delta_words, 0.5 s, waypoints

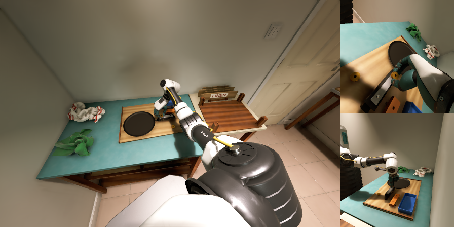R -61 617 548, 0 100 0, -88 0 -47, 18, tips 16 29 124, 23 64 125, 6 62 124, -10 43 56, -22 42 51. Base. Head -38 47. Camera 1493, 1 74 67, 100 -1 0

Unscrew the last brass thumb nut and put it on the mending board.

R up 1 near 1 cw 17 open 9t500496499i500504500m500505500r500500500l501499500 B500500500 E501500
